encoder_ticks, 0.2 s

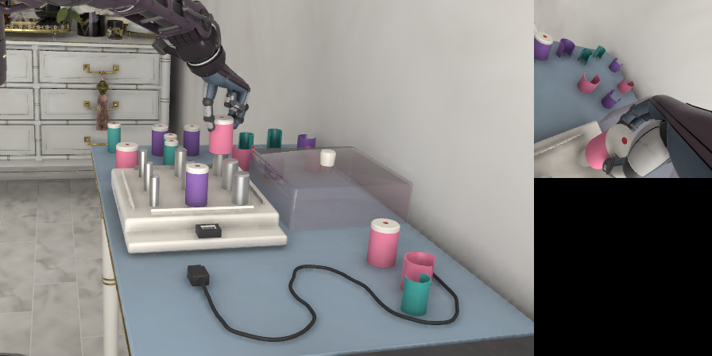R joints 109 35 -118 104 84 -36 29, 526 -34 136, 0 1 -100, 70 71 1, 35, tips 12 15 104, 20 63 105, 5 62 105, -8 35 47, -18 35 43. Torso joints 590. Base. Camera 579 -1242 418, 3 95 -30, 100 -1 7
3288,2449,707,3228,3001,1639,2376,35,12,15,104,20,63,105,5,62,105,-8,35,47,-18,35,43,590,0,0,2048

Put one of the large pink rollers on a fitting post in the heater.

3254,2440,683,3224,2937,1674,2418,21,14,34,100,19,53,103,5,54,102,-9,35,47,-18,35,42,591,0,0,2048
